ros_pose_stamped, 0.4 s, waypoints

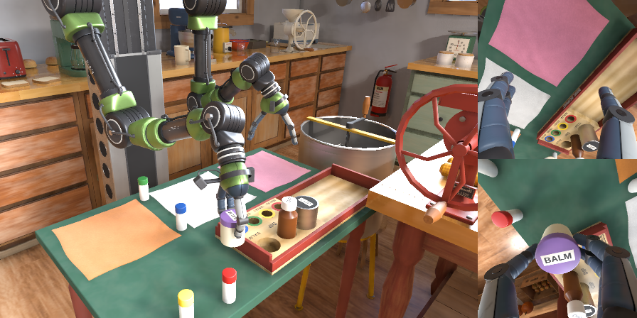R 649 -142 118, 0 0 -100, -93 37 0, 48, tips 0 -33 145, 12 32 146, -12 32 146. L 413 240 163, 0 0 -100, 86 51 0, 126, tips 0 75 145, 12 -74 147, -12 -74 147. Base. Camera 1152 -595 582, -67 62 -41, 67 74 2
right_pose: {position: {x: 0.6488, y: -0.1425, z: 0.1176}, orientation: {x: 0.563, y: -0.826, z: 0.002, w: 0.000}}
right_gripper: {position: 0.0479}
right_thumb: {thumb_x: 0.0000, thumb_y: -0.0333, thumb_z: 0.1447}
right_index: {index_x: 0.0115, index_y: 0.0318, index_z: 0.1464}
right_middle: {middle_x: -0.0115, middle_y: 0.0318, middle_z: 0.1463}
left_pose: {position: {x: 0.4131, y: 0.2402, z: 0.1629}, orientation: {x: -0.495, y: -0.869, z: 0.001, w: 0.002}}
left_gripper: {position: 0.1261}
left_thumb: {thumb_x: 0.0000, thumb_y: 0.0752, thumb_z: 0.1454}
left_index: {index_x: 0.0115, index_y: -0.0741, index_z: 0.1465}
left_middle: {middle_x: -0.0115, middle_y: -0.0741, middle_z: 0.1465}
base: {forward: 0.0000, left: 0.0000, turn_left: 0.000}

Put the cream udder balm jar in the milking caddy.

right_pose: {position: {x: 0.6814, y: -0.0654, z: 0.1142}, orientation: {x: 0.609, y: -0.793, z: 0.000, w: 0.000}}
right_gripper: {position: 0.0330}
right_thumb: {thumb_x: 0.0000, thumb_y: -0.0185, thumb_z: 0.1414}
right_index: {index_x: 0.0115, index_y: 0.0191, index_z: 0.1435}
right_middle: {middle_x: -0.0115, middle_y: 0.0191, middle_z: 0.1435}
left_pose: {position: {x: 0.4130, y: 0.2403, z: 0.1629}, orientation: {x: -0.495, y: -0.869, z: 0.001, w: 0.002}}
